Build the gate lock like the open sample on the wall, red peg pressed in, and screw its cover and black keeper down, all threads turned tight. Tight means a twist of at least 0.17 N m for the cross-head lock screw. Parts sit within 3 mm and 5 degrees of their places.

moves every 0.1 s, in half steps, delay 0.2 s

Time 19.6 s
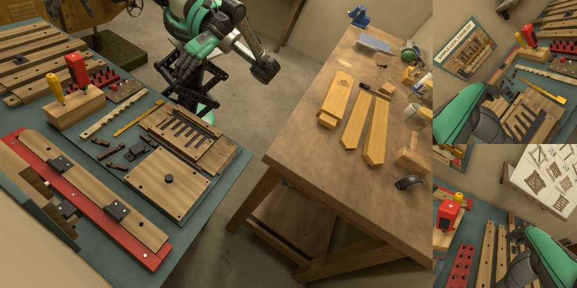C550 R396606453500600499419499441096t515488623i521606624m504606625r487607622l472604602e392590544 L502611411501600500580500559096t515512623i521394624m504394625r487393622l472396602e578621450

hold
R502492501e502486505 L502492501e494504493
R503474503e508458512 L501478503e482506482
R503456503499500502500e515434517 L501462503499500502500e477496477
R503446503e517426516 L501450503e477482477
R501448503e519430512 L501448503e475474477
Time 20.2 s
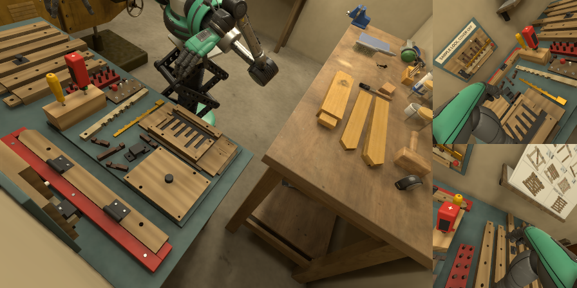C550 R396600453499600499419499441096t515488623i521606624m504606625r487607622l472604602e394581546 L502606411500600499580501560096t515512623i521394624m504394625r487393622l472396602e574621447

R498452499e517436511 L497450501500502500500e479468483
R496460498e516442509 L496458498e483468489
R499468497e514448508 L496466498501500498500e482474490
R498480499e510456508 L496478498501500498500e481486494
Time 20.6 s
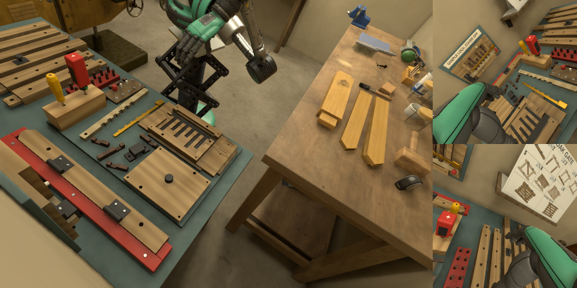C550 R396589454499600499419499441096t515488623i521606624m504606625r487607622l472604602e398567548 L502595411500600499581501559096t515512623i521394624m504394625r487393622l472396602e570614443

R496496498501500498500e504478506 L496494498e482502497
Le488508497
hold
hold
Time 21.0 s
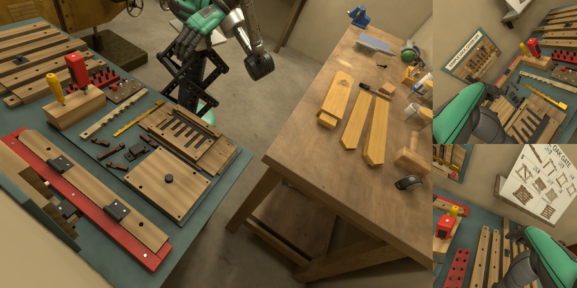C550 R396588453500600500419500441096t515488623i521606624m504606625r487607622l472604602e399561549 L502593411501600500580500560096t515512623i521394624m504394625r487393622l472396602e566613442

hold
B500501501
B501507505
B503517513
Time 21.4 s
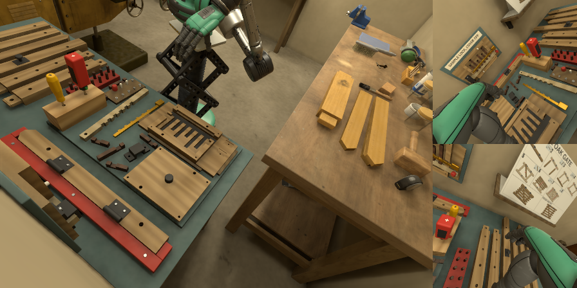C550 R396587453500600500419500441096t515488623i521606624m504606625r487607622l472604602e399561549 L502593411501600499580500560096t515512623i521394624m504394625r487393622l472396602e566613442

B505528521
B507537528
B508545534
B508551539
